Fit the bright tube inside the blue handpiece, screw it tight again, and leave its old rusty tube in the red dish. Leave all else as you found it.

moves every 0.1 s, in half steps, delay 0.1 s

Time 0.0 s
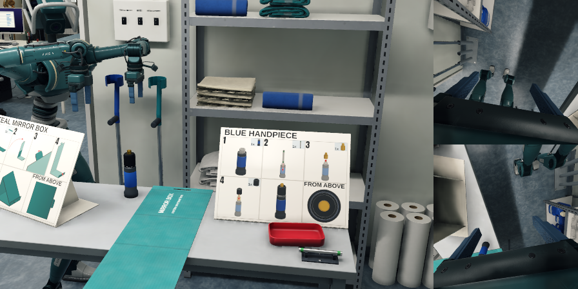C518 R374616717500600500517500599110e305568689 L413627797501600500484500401110e410579872

hold
R500494500 L500494500
R500480500e500480500 L500480500e500480500
R500464500e500462500 L500462500e500462500
R500454500e500454500 L500454500e500454500
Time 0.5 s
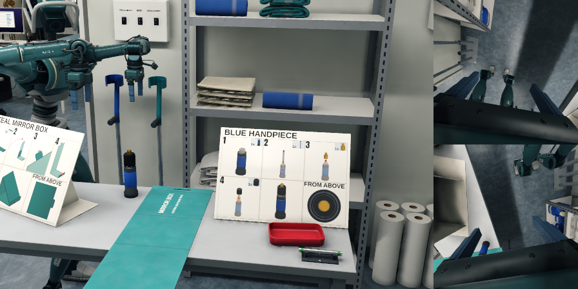C518 R374612717500600500517500599110e305564689 L413623797501600500484500401110e409575872

R500456500e500458500 L500458500e500458500
R500466500e500464498 L500466500e500464500
R500484500 Le500478498
hold
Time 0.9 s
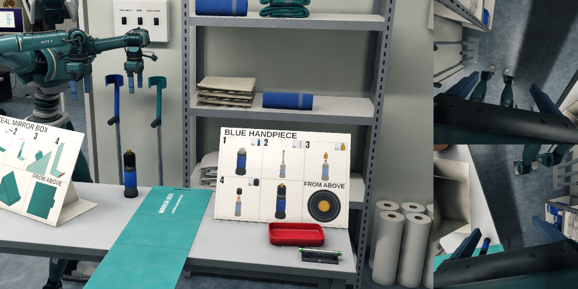C518 R374605717500600500517500599110e305557689 L413616797501600500484500401110e409569872

hold
hold
hold
L500498500
B506496496
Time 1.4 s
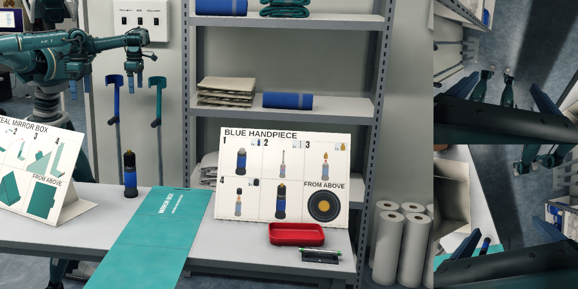C518 R374605717500600500517500599110e305557689 L413616797501600500484500401110e409568872

B517490489
B530482481
B540475475
B548469470
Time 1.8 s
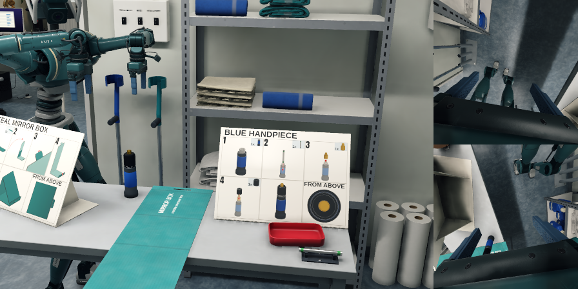C518 R378605708500600500520500598110e306557685 L419616787501600500480500402110e417568865

B551467468
B550468468
B545471471
B537476476
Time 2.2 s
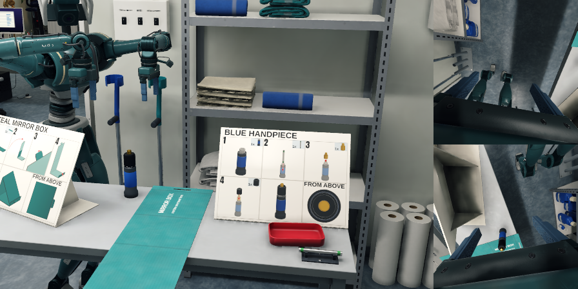C518 R386605685500600501529500596110e312557669 L435616759500600500471500404110e438568838

B526483482
B514491491
B506499494
B506504487
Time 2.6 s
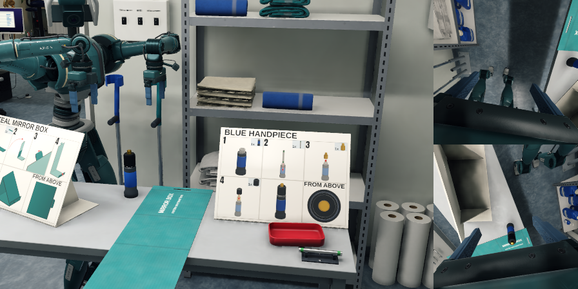C518 R388605674500600501534499594110e315557659 L441616746500600500467500406110e450568821

B512507473
B521508459
B528510447
B533512437
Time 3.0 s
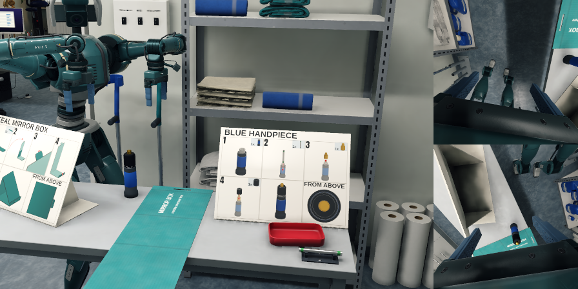C518 R384605671500600500544500590110e309557664 L444616737501600500457500410110e462568810

B537513430
B539513426
B541514423
B540514423
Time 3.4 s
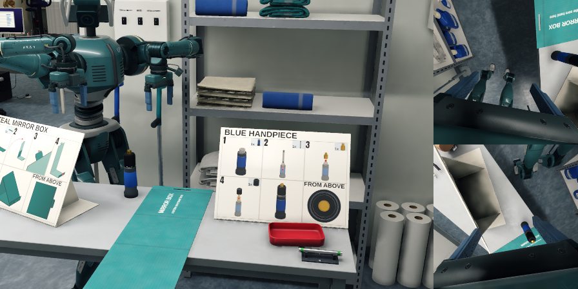C518 R375605664500600500562500578110e301557674 L448616716500600500438500421110e481568783

B538513427
B534512433
B530511442
B524510452
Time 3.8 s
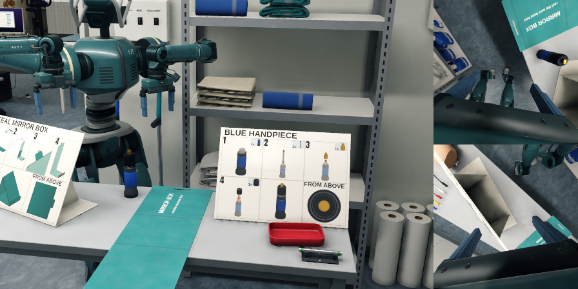C518 R367605661500600500575499566110e296557682 L447616698500600500425500434110e491568762

B518507464
B511504478
B505502490
B501503492
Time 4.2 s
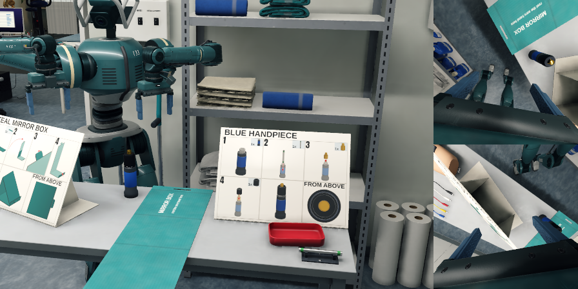C518 R362605659500600500581500559110e293557688 L446616689500600500419500441110e496568746

B502507484
B504512471
B506517459
B508521449
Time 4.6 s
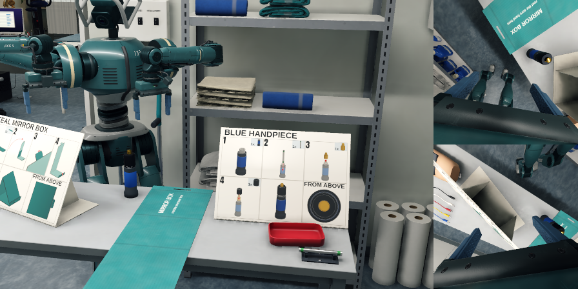C518 R358605662500600500584500554110e292557694 L444616687500600500416500446110e497568742

B509524440
B511527432
B512529426
B512531423
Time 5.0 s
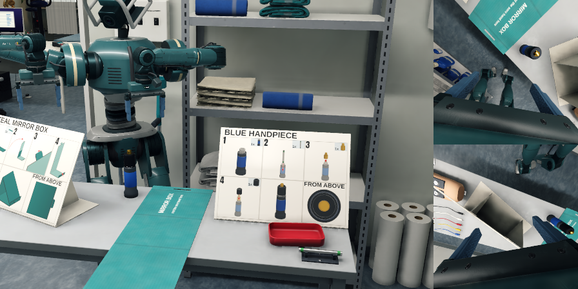C518 R349605673500600500593500537110e289557714 L438616682500600499407500462110e500568726

B513531420
B513531419
B513531420
B512530424
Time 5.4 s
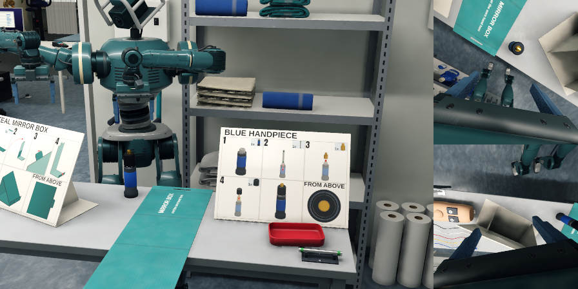C518 R340605688501600500599500515110e291557742 L428616676500600499401500485110e499568705

B511528430
B510525436
B508522444
B507518453
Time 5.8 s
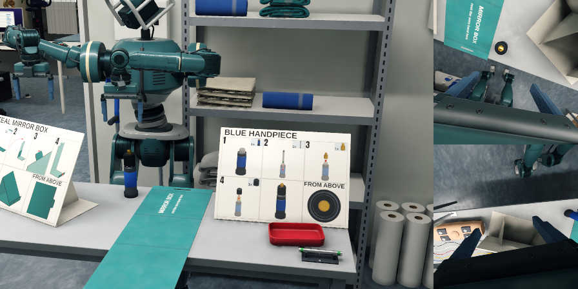C518 R335605704500600500600500493110e301557771 L418616673500600499400500507110e492568683

B505515464
B503510475
B501505487
hold
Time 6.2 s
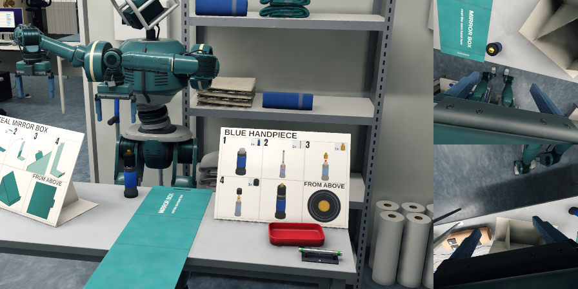C518 R334605710500600500599500484110e305557780 L414616672500600499401500515110e489568677

hold
hold
hold
hold
hold
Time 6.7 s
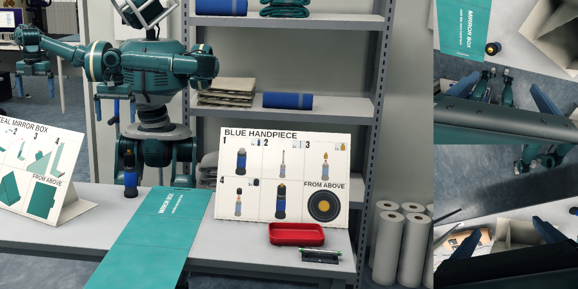C518 R334605710500600500599500485110e305557780 L414616672500600499401500515110e489568677

Re504490503
Re509476506
Re515466507
R507502495494492501500e515472509 L508496499500502500460
R522504480479464506500 L529482497500510500460
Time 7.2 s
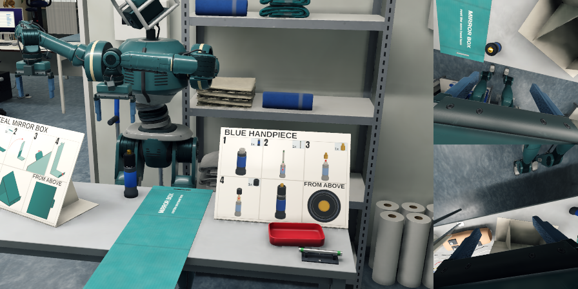C518 R334605710500600500599500485110e307552781 L414616672500600499401500515110e489568677

R539506464463440512500 L551466497500520500460
R549506456455430514500 L562462497500522500463
R550508448453430512500 L562462497500522500500
R549512432453434504500 L560462495500522500500
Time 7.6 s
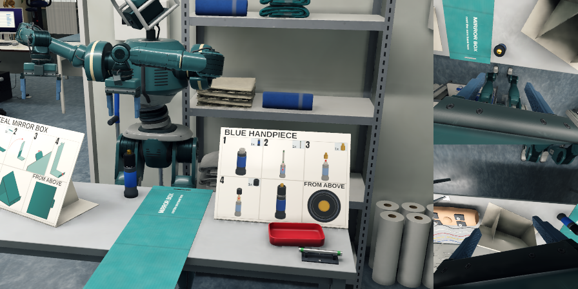C518 R341606704498597477598507520110e305557782 L423610672500600499403500526080e498566678

R545512419454440494500e477610471 L558462494502522500500
R549512417454444494500 L560464495502522498500e552480515
R557510421452446497500e492576474 L560462496500522498500e553466522
R563508430451448501500e497568473 L562462497500522500500e553470524
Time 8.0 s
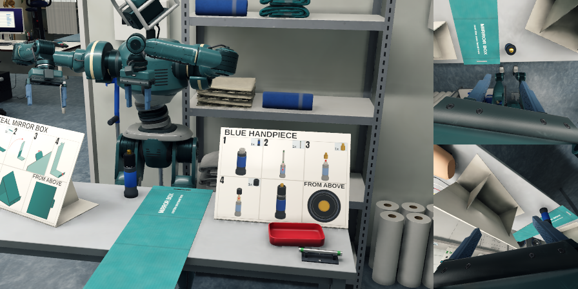C518 R353609686518582445577523560110e300580777 L437601671500600500410500543061e512561681

R566506437452450506500e502574468 L562462497500522500500e552472528
R567504443452452510500e506576467 L560462495500522498500e550474529
R568504451449452513500e510576467 L560462495500522498500e546482527
R566504463448456517500 L562462497500522500500
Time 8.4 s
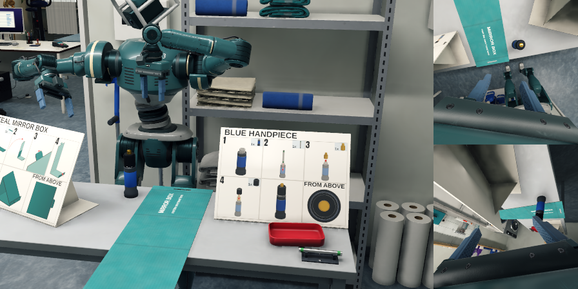C518 R367610674538560430550550571110e302597769 L450593670500600499418500557061e523556687

R566500471447458521500 L553468497500520500500
R567498478445460523500 L531480497
R566498485445462525500
R562498495442464526500
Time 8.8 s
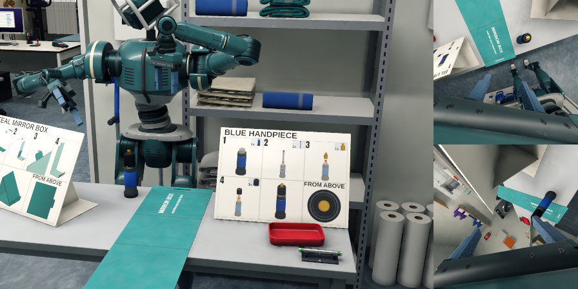C518 R380610668552541425523578558110e304606765 L459588669499600499425500566061e528557690

R560494503440466528500
R557498510442468530500
R551506509442472530500
R548518494442476526500 L500500500
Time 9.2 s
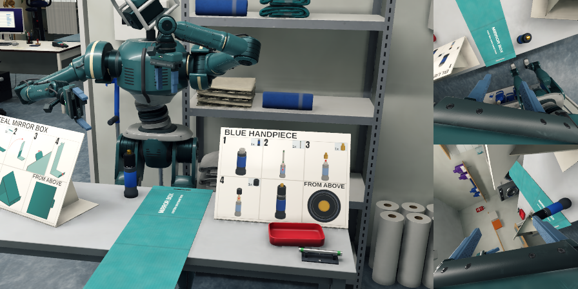C518 R393610669565521427494597522110e307613763 L459588669500600500425500566061e528557690

R544530481445480525500
R536544482446482527500
R524554488446484531500
R514560492443486536500
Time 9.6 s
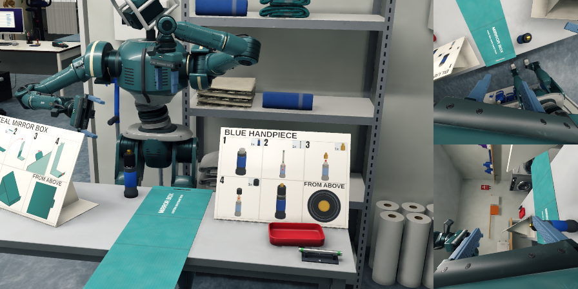C518 R402616667573505432474594479110e309615757 L459588669500600500425500566061e528557690

R507562495442488538500
R504564499442486540500
R504564503440484542500
R503564505438484542500
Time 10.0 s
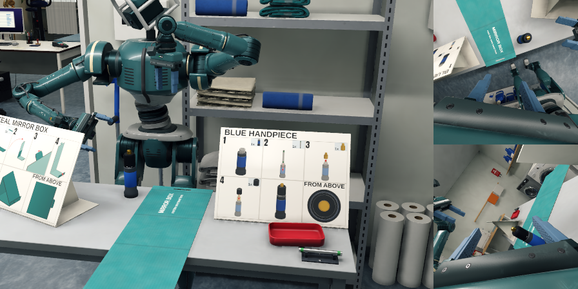C518 R404631666581498441455561435110e309613750 L459588669500600499425500566061e528557690

R501566504438482542500e512510476
R501566504438478542500e514506470
R504564503443478536500
R510560500468488521500
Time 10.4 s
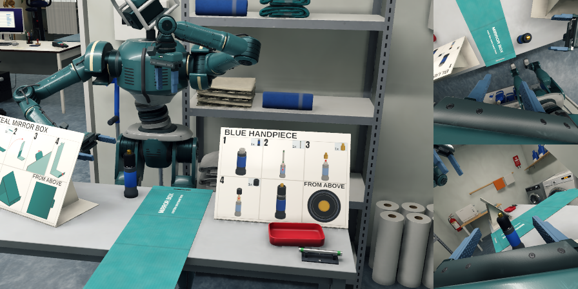C518 R405645667589499455456511411110e313616745 L459588669500600500425500566061e528556690

R513554496491496506500
R514546492
R511538494
R507524495
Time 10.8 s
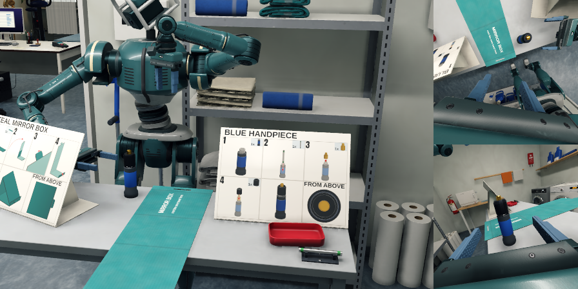C518 R407655667591500459459500409110e316621743 L459588669500600500425500566061e528557690

R505516497
hold
R500504500
hold
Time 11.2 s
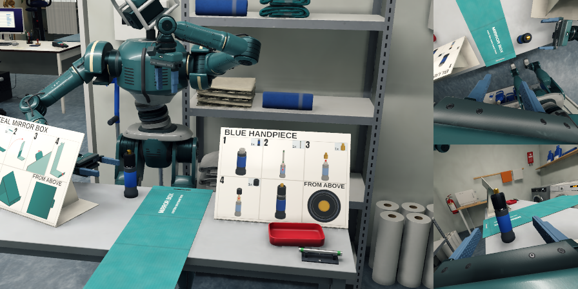C518 R408658666591500459459500409110e318623742 L459588669500600500425500566061e528557690

R500500500
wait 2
R525504496500500500470
R550508493500500500462
R561510489
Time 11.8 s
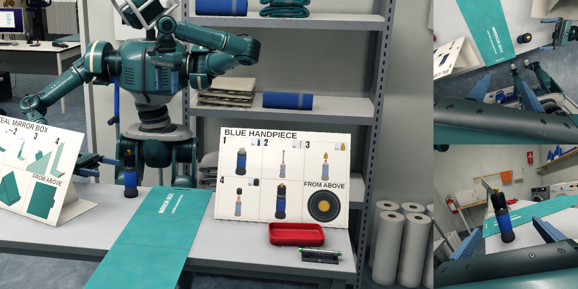C518 R412659666591500459459500409104e321625740 L459588669500600500425500566061e528556690

R555508486e529518473
R548504482
R546500480
R546498480
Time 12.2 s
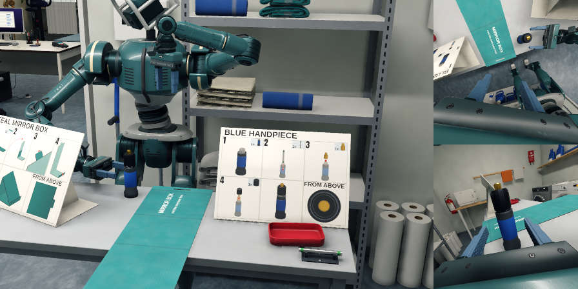C518 R422660663591500459459500409073e326628736 L459588669500600500425500566061e528557690

R546500480
R545500478
R542500479
R526500489
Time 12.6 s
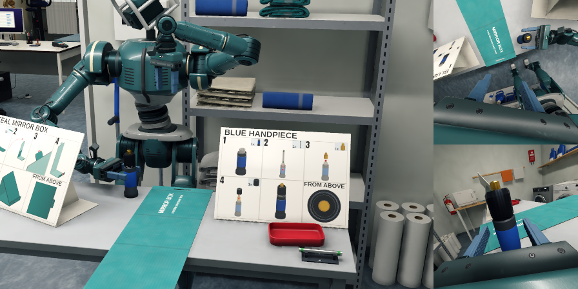C518 R432660659591500459459500409072e333631731 L459588669500600500425500566061e528557690

R509500496
hold
R500500500500500500460
R500500500500500500460
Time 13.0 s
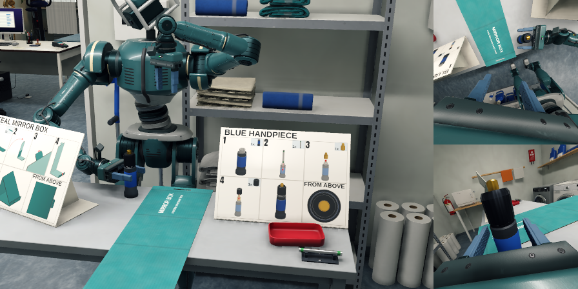C518 R435660657591500459459500409071e335632729 L459588669500600500425500566061e528557690

R500500500500500500460
R500500500500500500460
R500500500500500500460
R500500502500500500460
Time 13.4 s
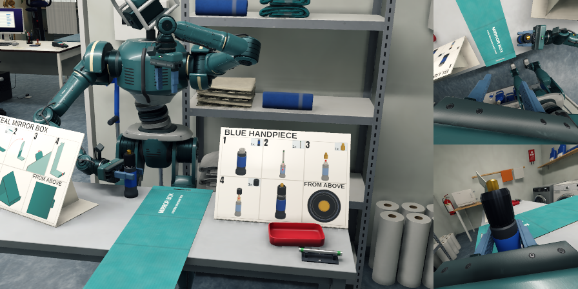C518 R435660657591500459459500409042e335632729 L459588669500600500425500566061e528557690

R500500502500500500490
R500500502500500500490
R500500502500500500490
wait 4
R500472502
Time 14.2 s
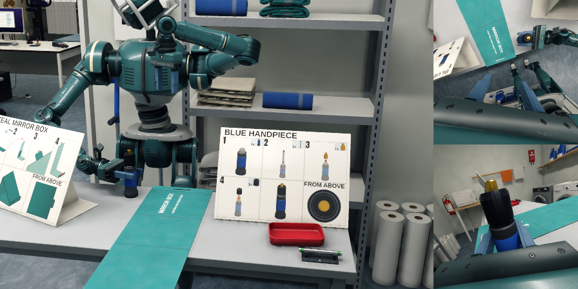C518 R435660657591500459459500409042e335632729 L459588669500600500425500566061e528557690

R500442502
R500418498
R502426500
R502452500
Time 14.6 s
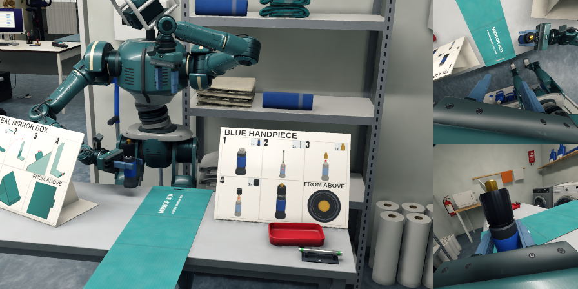C518 R435647657591500459459500409042e331627728 L459588669500600500425500566061e528557690

R500480500
R500496502
hold
R495498503 L494502501
R470496511500504500500e478492520 L461516503
